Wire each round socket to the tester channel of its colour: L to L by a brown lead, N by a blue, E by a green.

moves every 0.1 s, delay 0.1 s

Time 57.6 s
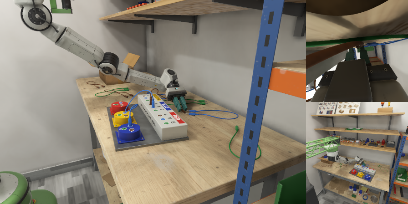C519 R537592483525553419596500530021e443541521

R503500500
R501501500
hold
hold
R500500500500500501475
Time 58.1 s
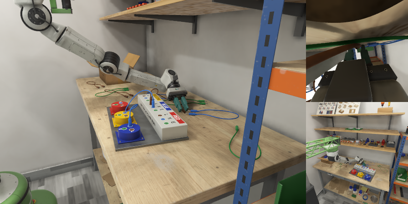C519 R538593483525553419596499530025e444540520

hold
hold
hold
hold
R499500500
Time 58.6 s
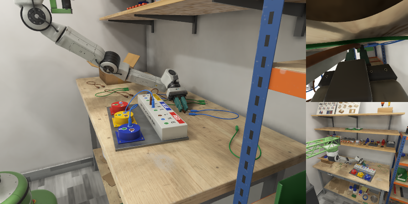C519 R538593483525553419596500530015e445539519

hold
hold
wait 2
R500495499501501500500
R499490496502502500500
R498483487505505501500
